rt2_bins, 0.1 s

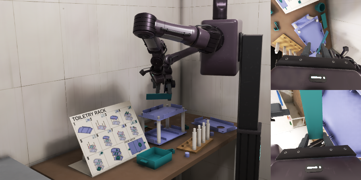R 350 -103 270, -35 74 -58, 24 -52 -82, 49. L 391 20 333, 22 -46 -86, 59 -65 49, 36. Base. Camera -183 1642 685, 39 -90 -20, -92 -39 -3

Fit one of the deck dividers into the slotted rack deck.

0 128 128 128 128 128 128 165 127 113 123 127 119 115 172 128 128 128
